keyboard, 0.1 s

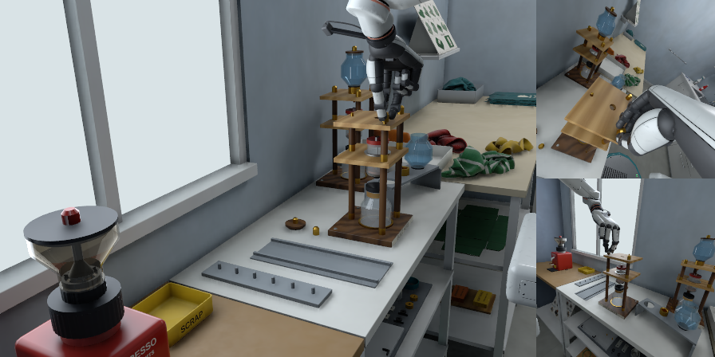R 277 244 1234, 0 100 0, 60 0 80, 6, tips 21 51 177, 35 78 178, 9 80 178, -14 60 80, -31 59 72. Base. Camera 593, -1 31 95, 100 5 0

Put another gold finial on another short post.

> x6
